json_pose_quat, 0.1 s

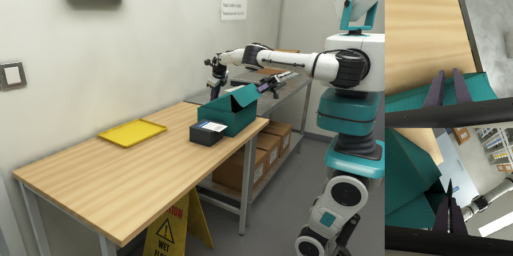R 465 -118 169, -3 100 0, -78 -2 63, 5. L 682 -50 108, 33 -34 -88, -9 -94 32, 20. Base. Camera -45 1203 536, 53 -76 -38, -82 -57 -1
{"right": {"position": [0.465, -0.118, 0.169], "rotation": [0.297, -0.313, 0.634, 0.642], "gripper": 0.005}, "left": {"position": [0.682, -0.050, 0.108], "rotation": [0.170, 0.970, -0.017, 0.173], "gripper": 0.020}, "base": [0.000, 0.000, 0.000]}

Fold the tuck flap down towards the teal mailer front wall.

{"right": {"rotation": [0.290, -0.308, 0.639, 0.643], "gripper": 0.009}}
